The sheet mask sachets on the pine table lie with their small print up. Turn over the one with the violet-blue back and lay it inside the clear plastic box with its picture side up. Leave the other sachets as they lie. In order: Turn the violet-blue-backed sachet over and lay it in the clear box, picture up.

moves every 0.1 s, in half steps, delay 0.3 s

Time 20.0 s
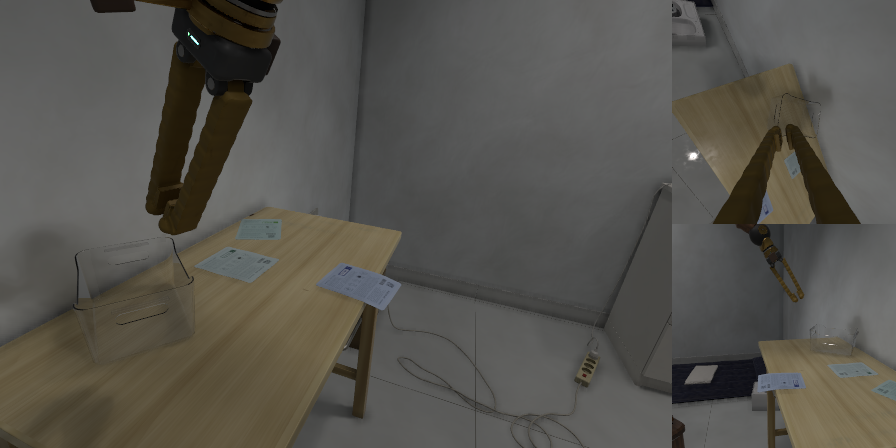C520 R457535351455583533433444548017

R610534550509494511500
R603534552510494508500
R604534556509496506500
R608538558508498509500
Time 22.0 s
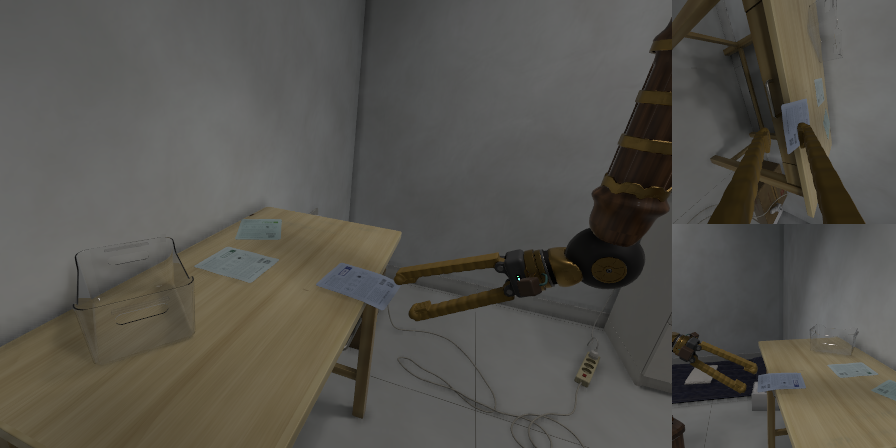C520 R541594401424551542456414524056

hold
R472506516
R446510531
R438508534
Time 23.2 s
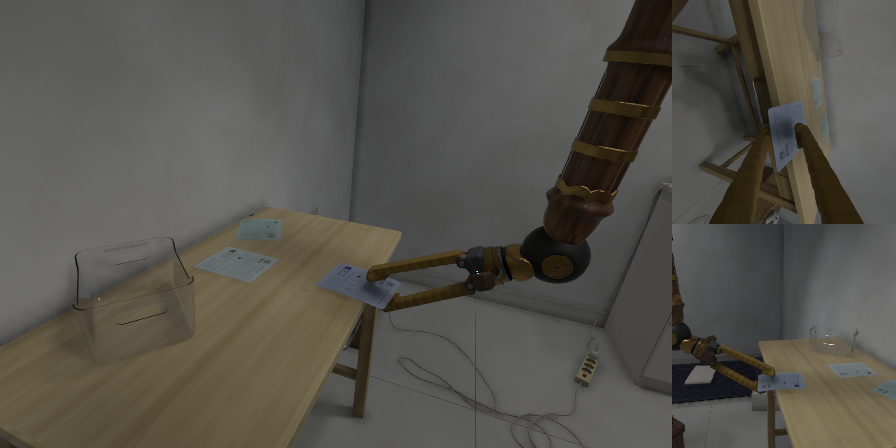C520 R528594408424550541456414524036

hold
hold
hold
hold
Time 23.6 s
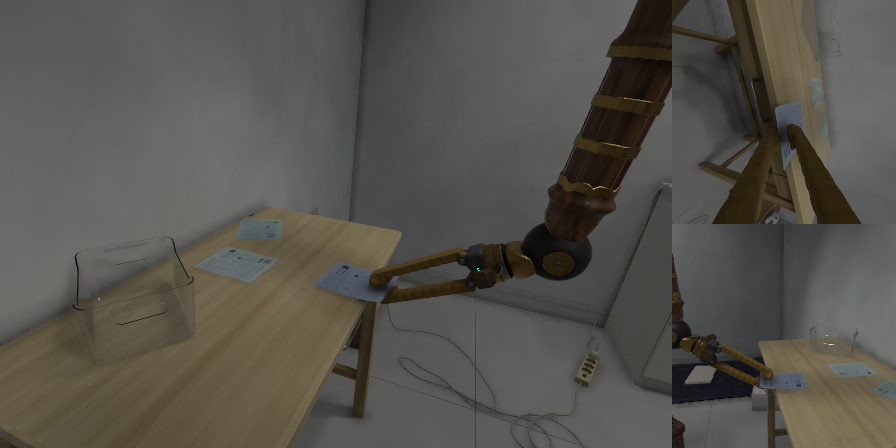C520 R528593408424550541456414524008

hold
hold
R496482501503500501500
R489462502505498504500
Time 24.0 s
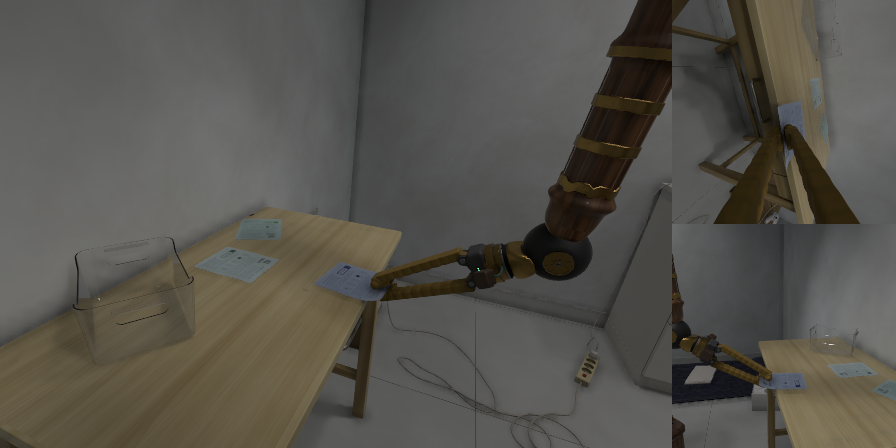C520 R528593408424550541456414524001

R479430502508498504500
R467402498512496507500
R455388489511496505500
R445386479
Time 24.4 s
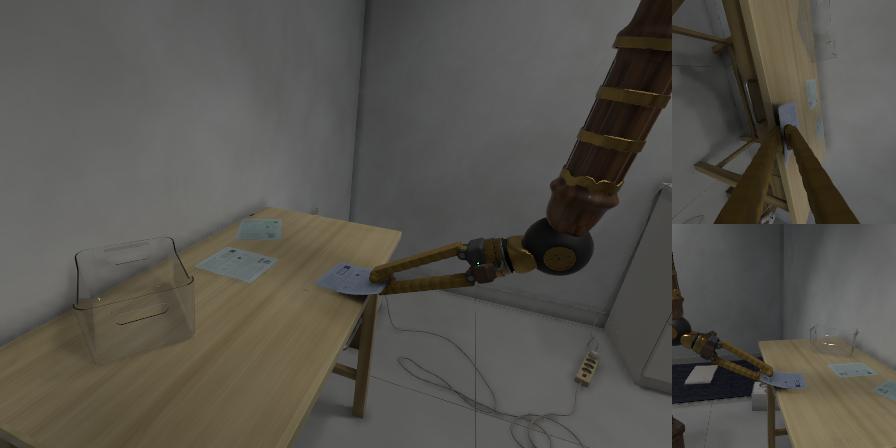C520 R525583408422547543458412520001

R437392467496500498500
R433400456490502492500
R427410447485504488500
R422416439482506488500
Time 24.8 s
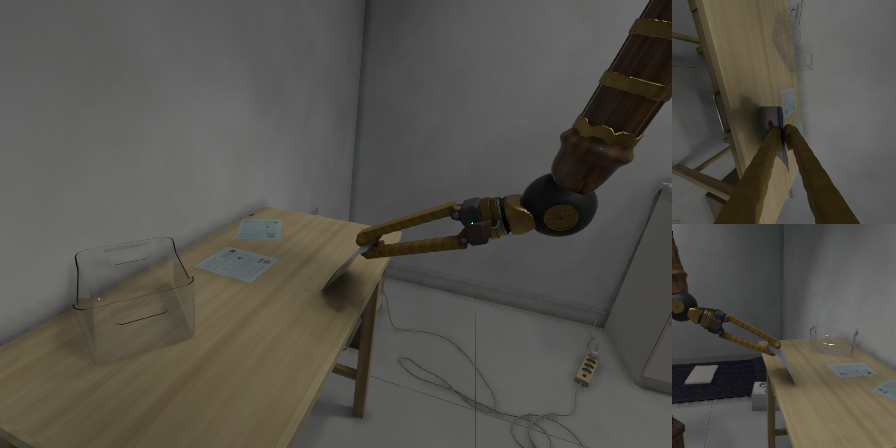C520 R514562404421545543458411517000

R419428431480510484500
R415438426480510484500
R413446423480512484500
R412454421481512486500
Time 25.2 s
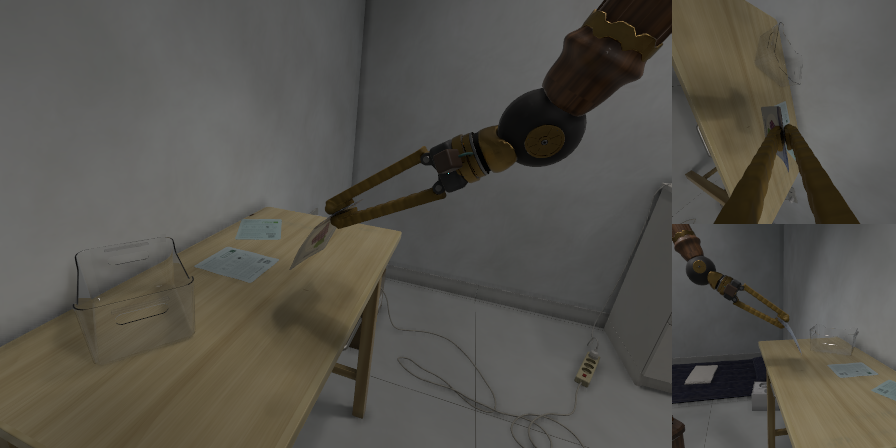C520 R496543390430559541451419532001

R423468431484512487500
R434480440488510489500
R439488444489510491500
R430490434490514488500
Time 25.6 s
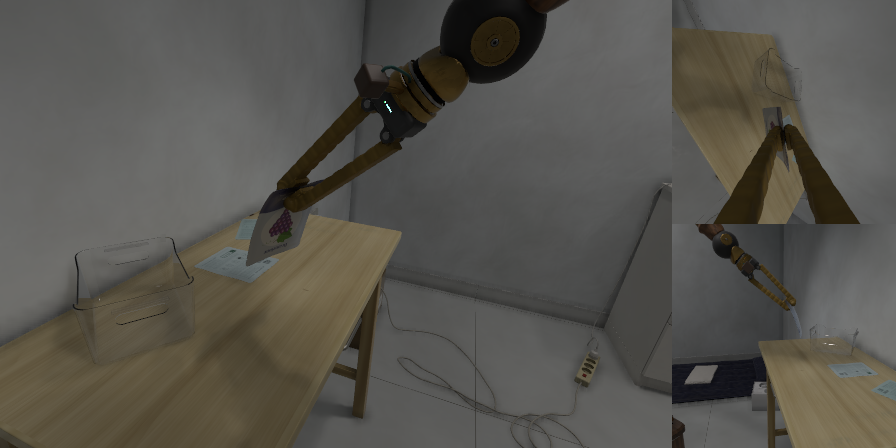C520 R480535376440570539447428545000

R416490419487518484500
R406492416489522483500
R405500414489524483500
R413504426490524485500
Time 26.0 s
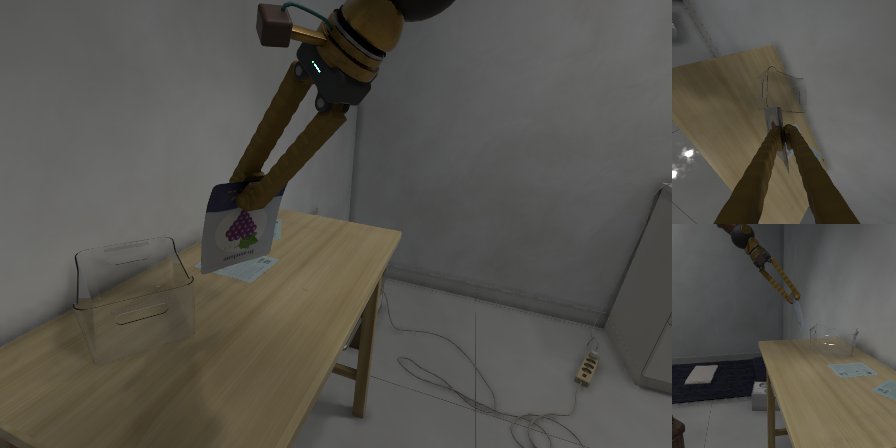C520 R462531360454579539446439558000

R425506437492522488500
R447506456494516492500
R466504474497510495500
R484502487499504498500
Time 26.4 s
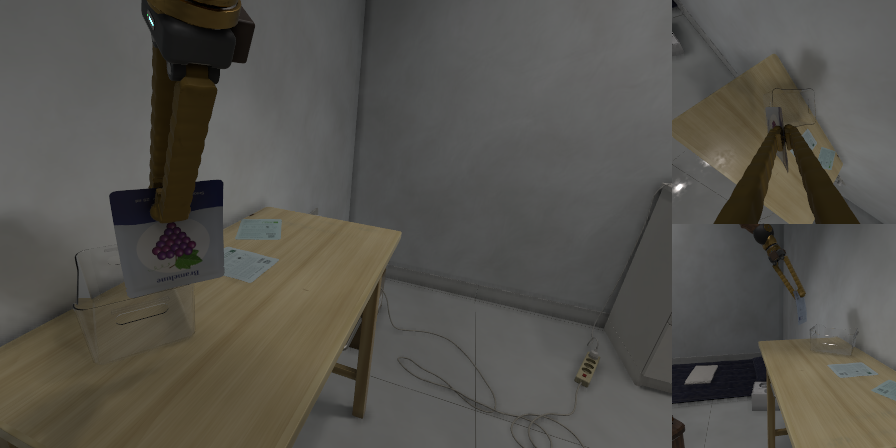C520 R446532347469586541450448570000

hold
hold
hold
hold
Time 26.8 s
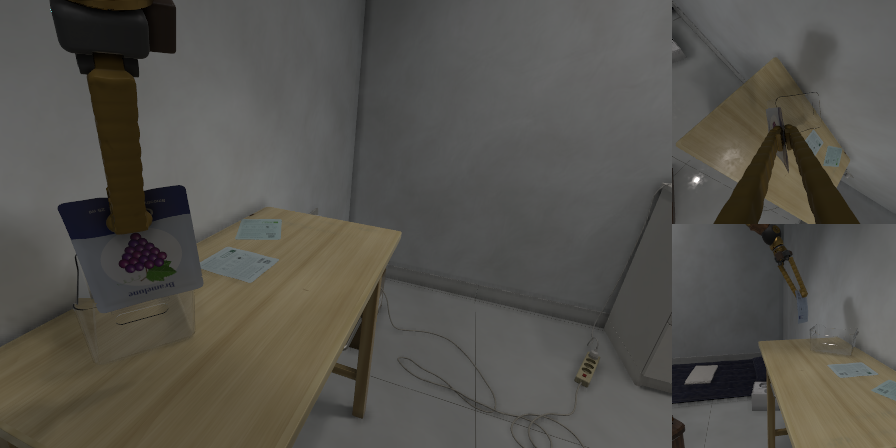C520 R442533343473587542452450572000

hold
hold
R493532504496496505500
R483564511492492510500
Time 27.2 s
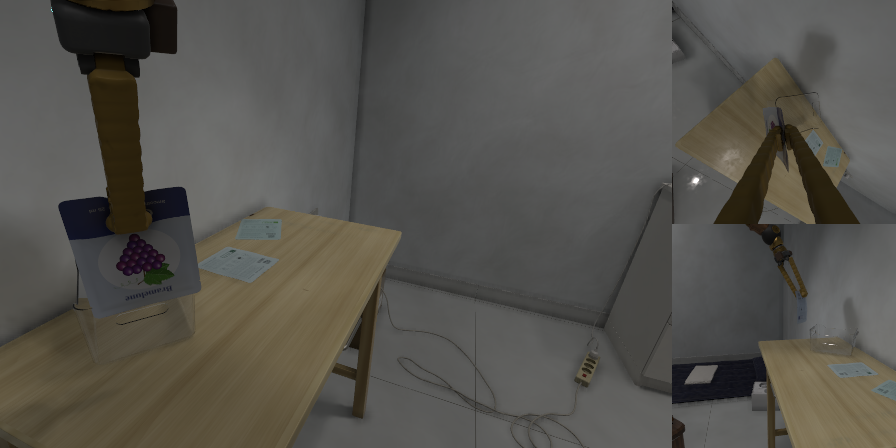C520 R442533343473587542452450572002

R470570531491494508500
R461552554491496501500
R454544571489498495500
R448540577488500493500
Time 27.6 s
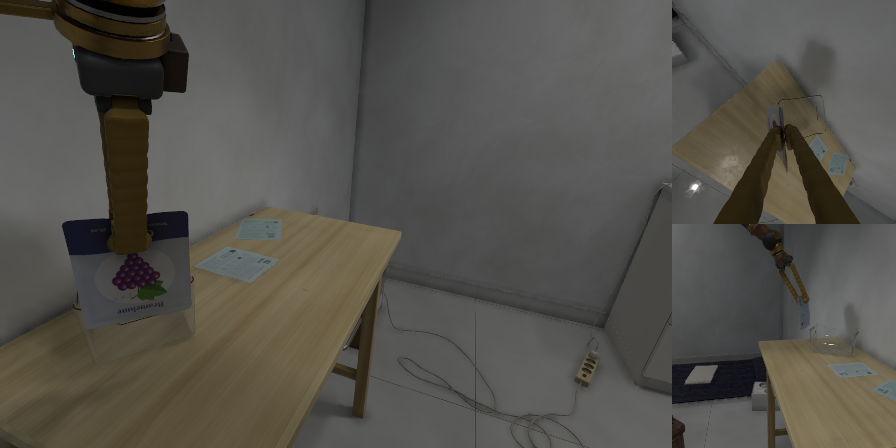C520 R437544347468587536452452573002

R447544580487500492500
R450550576485500491500
R454562569482500490500
R460572562483500489500
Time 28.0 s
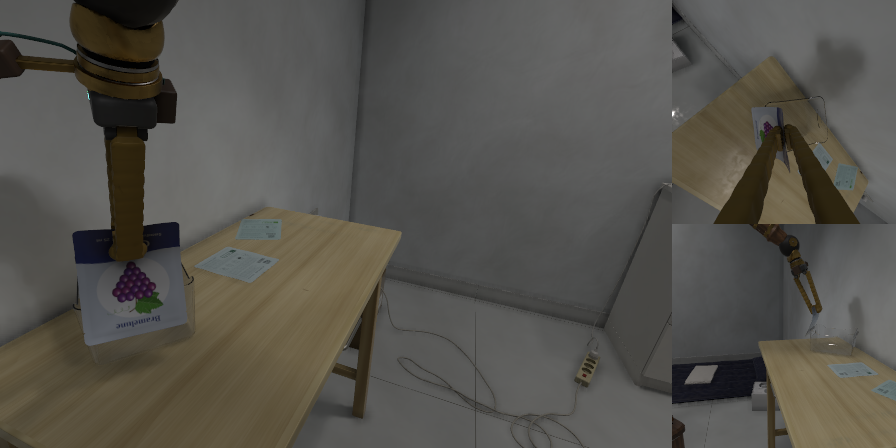C520 R427554364474593527449463577000

R464578555483500489500
R469578547485500491500
R475576538486500493500
R478572532488500493500
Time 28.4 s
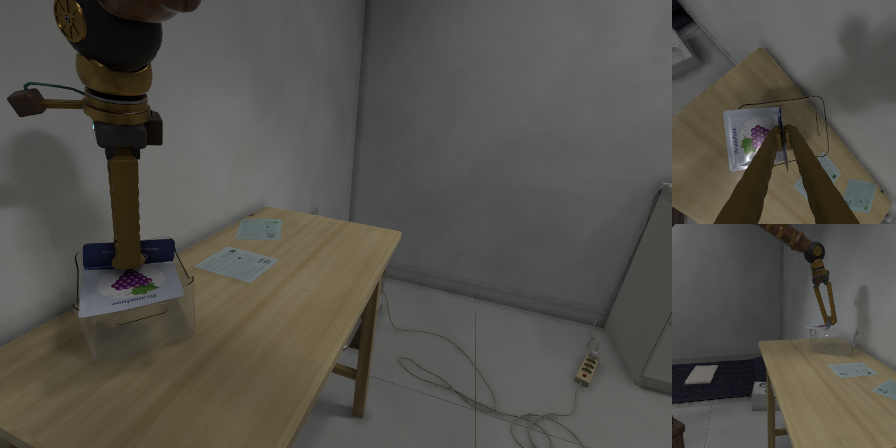C520 R419567375482597516446477581000

R485562524489500495500
R491548515493500497500
R496526508
hold
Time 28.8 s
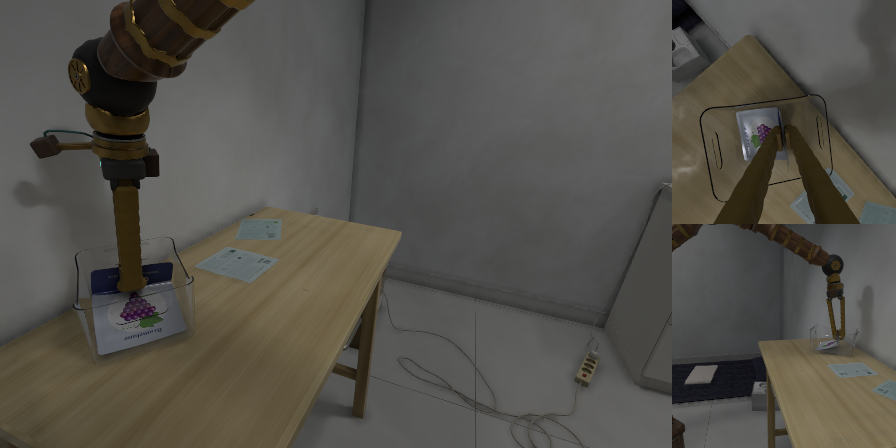C520 R414582382488599506446488583000

hold
hold
hold
hold
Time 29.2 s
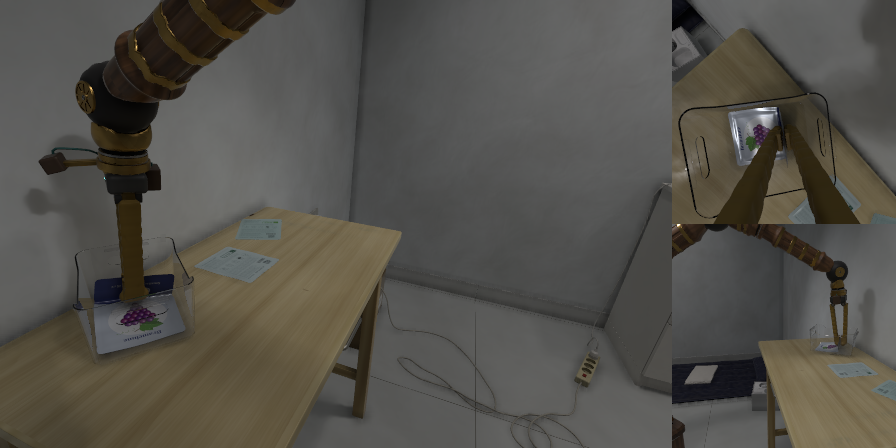C520 R414586383488599505445489583001

R500498500499500498510
R500498500499500498509
R500500500
hold
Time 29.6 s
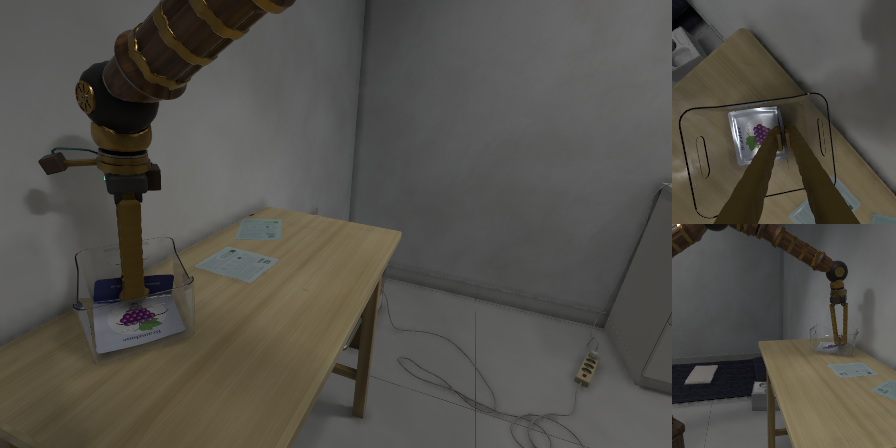C520 R414586383488599505445490583000

hold
hold
R500498500
R498490501
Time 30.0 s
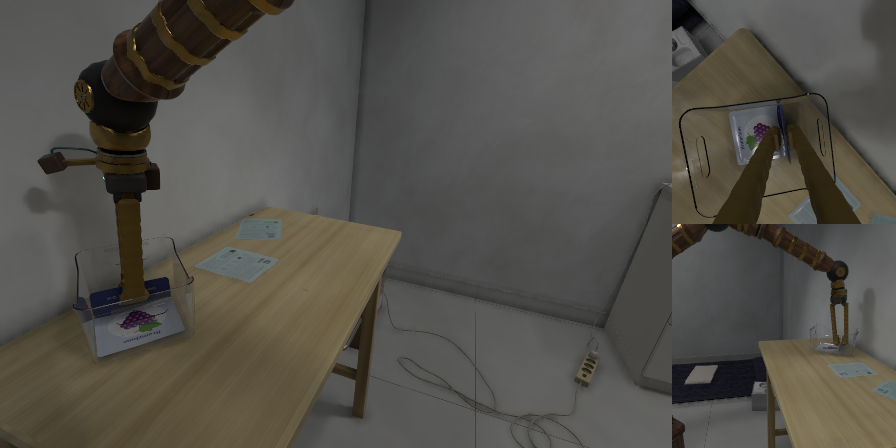C520 R414586383488599504445490583015

R498480504
R496462505
R498446504
R500422500504500502500
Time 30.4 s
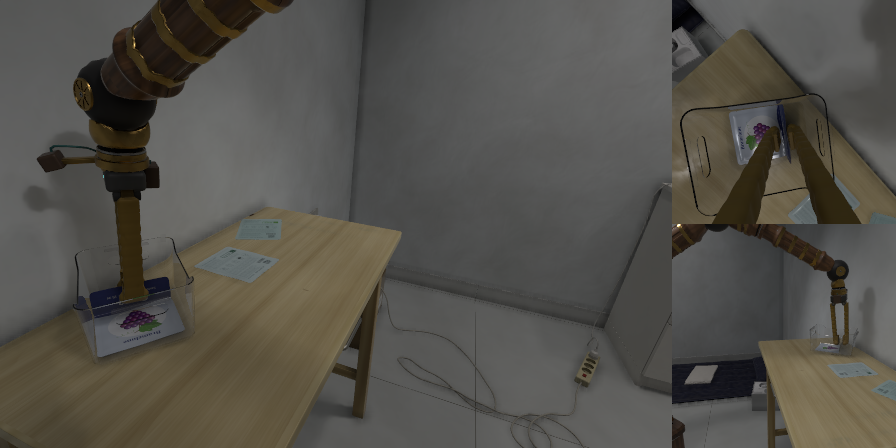C520 R413583384488599504445490583015

R507408496508500504540
R517396489509500511540
R528396484511500517540
R541410478510500519540
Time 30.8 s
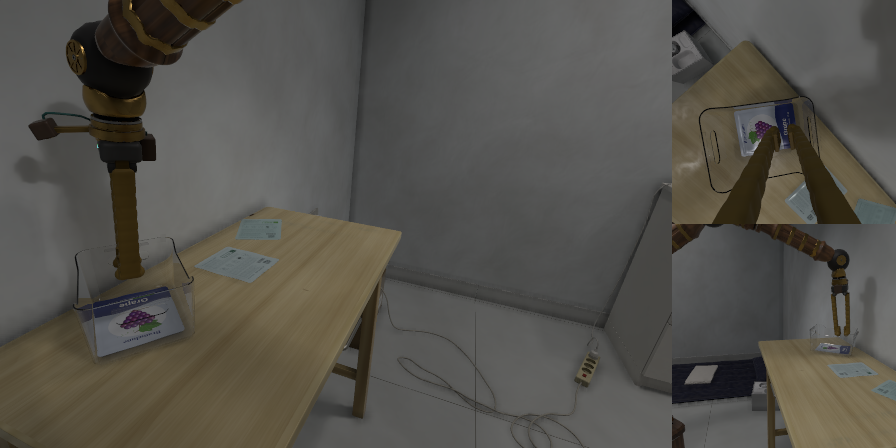C520 R414569384487599507446487583015

R551432471510500519540
R558448469510500519540
R559458466510500519540
R551474471508500516540
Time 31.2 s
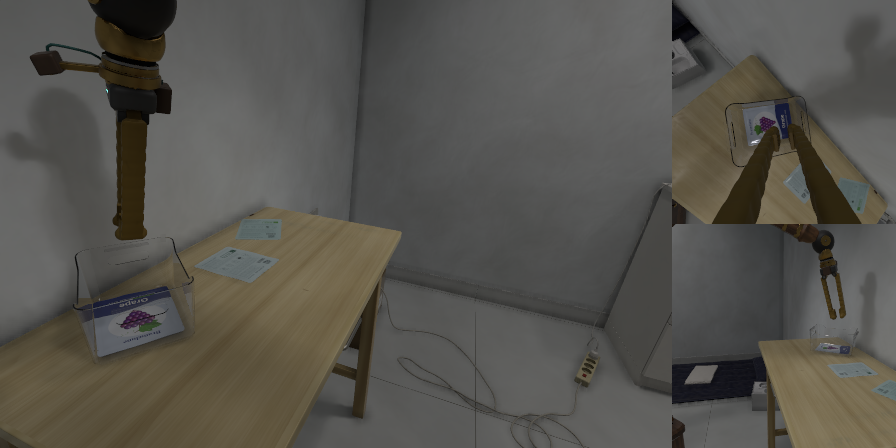C520 R421550379473595515448473581023

R528488484506500508540
R509498496501500502540
R500500500499500498540
R498498501499500498540
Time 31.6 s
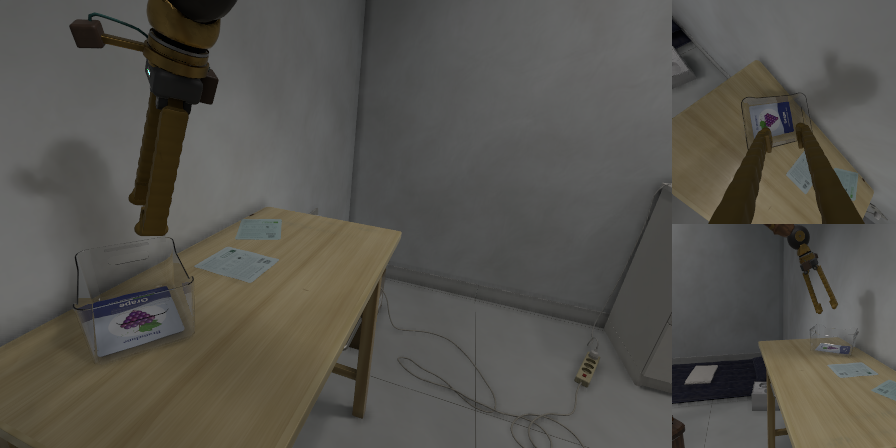C520 R431544374462590521452461579058

R500500500499500498540
R500500500500500500540
R500500500500500500540
R500500500500500500537
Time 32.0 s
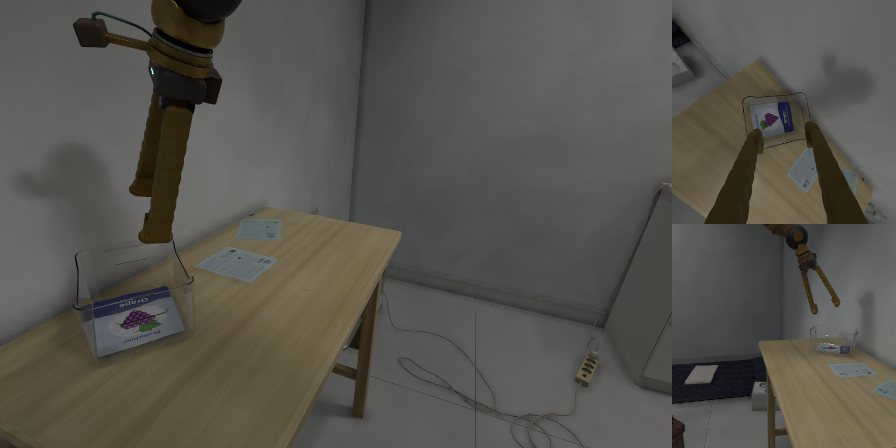C520 R431544374463590521452462579099

hold
hold
hold
hold
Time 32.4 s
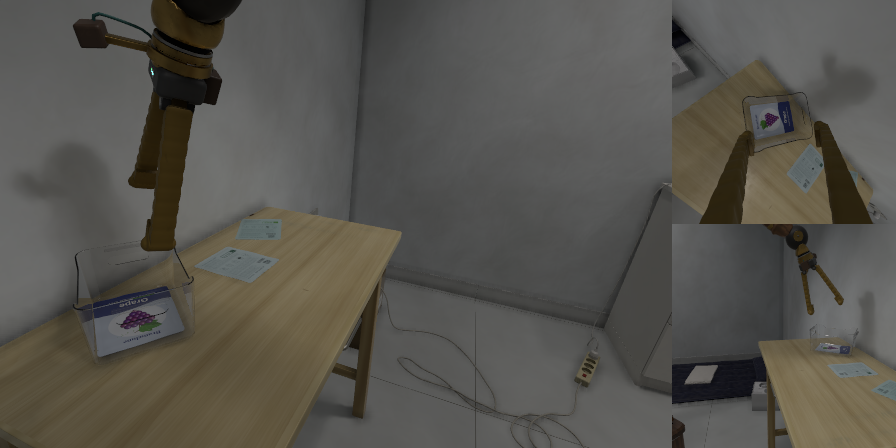C520 R431544374463590521452462579135

hold
hold
hold
hold
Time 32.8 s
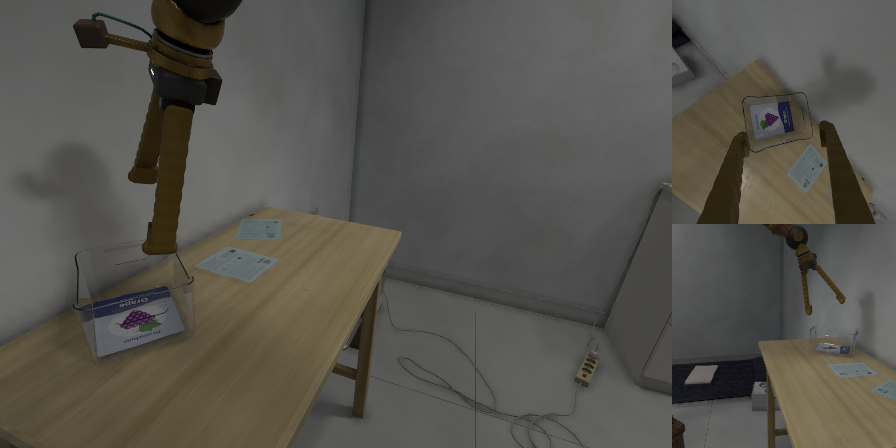C520 R431544374463590521452462579140

hold
hold
hold
hold
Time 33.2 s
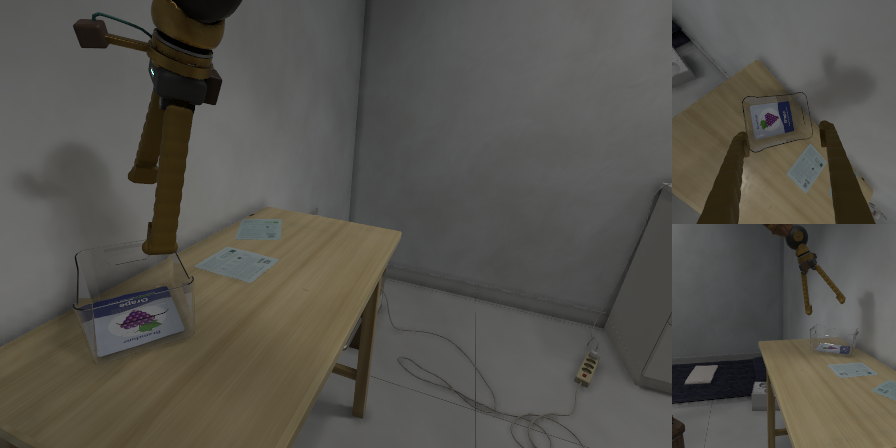C520 R431544374463590521452462579140

hold
hold
hold
hold
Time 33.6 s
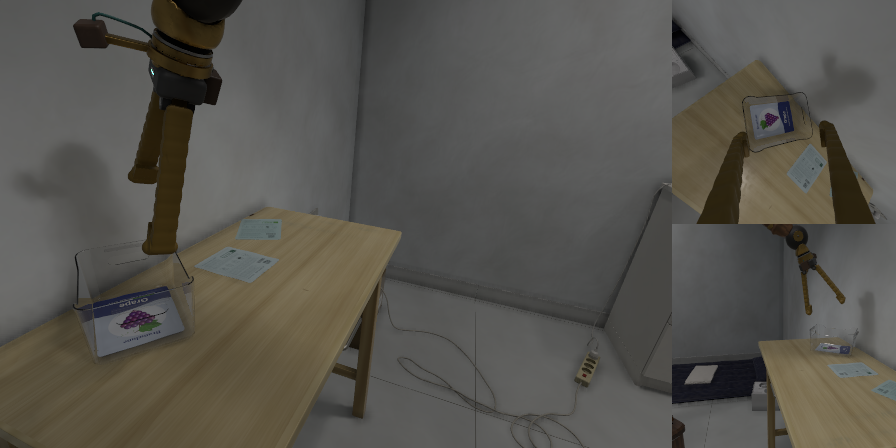C520 R431544374463590521452462579140

done
